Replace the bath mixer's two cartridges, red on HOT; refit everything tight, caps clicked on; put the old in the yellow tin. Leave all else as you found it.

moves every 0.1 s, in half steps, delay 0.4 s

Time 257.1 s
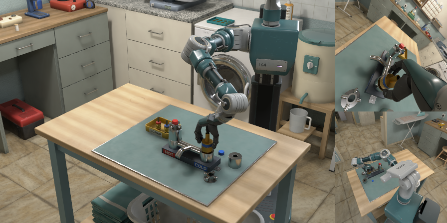C528 R533719610500600500429500570049t515515624i524579626m506579626r490540563l479539556e525648666

R502500501
R502500501500490500500l500500501
R502498501500468500500l500500501
R501498503500442500500
R501498503498414499500e467468529
R501498503498396499500
R504496502497388501500
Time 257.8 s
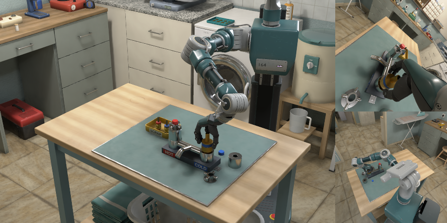C528 R532720610500600500426500567049t515515624i524579626m507579626r490540566l479539559e525648666

R504498502499386502500e443476555
R502500501499386502500
R502498501500388500500e436488572
R502500501498388499500
R504498502498388499500e430524584
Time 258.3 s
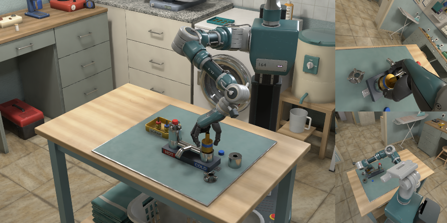C528 R533719610500600500401500483049t515515624i524579626m507579626r490540566l479539560e513640677

R501500503498386499500
R499498502498394499500
R500498500498408499500
R502498501501422498500e484504530
R502498501501428498500
